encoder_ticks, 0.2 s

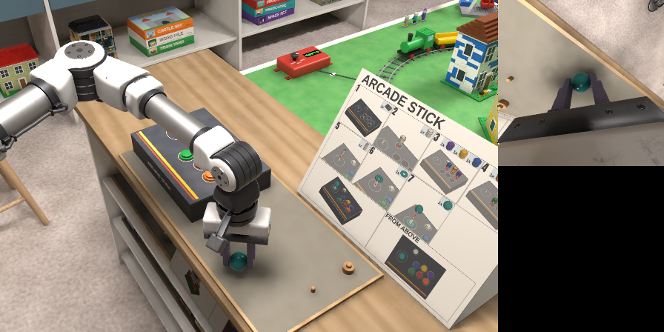R joints -23 95 96 109 87 82 55, 647 -249 40, 0 0 -100, -64 77 -1, 33. Torso joints 580. Camera 252 -716 773, 51 57 -64, 74 -67 0
1790,3129,3142,3287,3043,2984,2669,33,580

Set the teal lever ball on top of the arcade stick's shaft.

1749,3151,3131,3298,3020,2989,2404,0,580
